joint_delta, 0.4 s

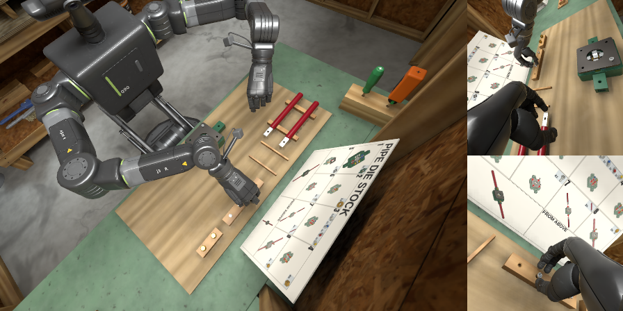R joints 105 17 -94 72 60 -67 62, 687 -49 55, 4 0 -100, 100 0 4, 15, tips 15 32 124, 24 61 125, 7 62 125, -10 40 66, -21 39 60. L joints 96 55 -68 99 100 -73 -15, 529 196 129, 0 0 -100, -50 87 0, 19, tips 15 -23 124, 15 -71 126, 6 -43 74, -10 -40 66, -22 -39 60. Torso joints 167. Base. Camera 819 -164 742, -33 25 -91, 76 64 -10

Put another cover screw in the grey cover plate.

R490501498502490507506497t500502500i500498500m500497500r500500500l500500500 L500500500500500500500499t500500500i500500500m500499500r500500500l500500500 B500500500
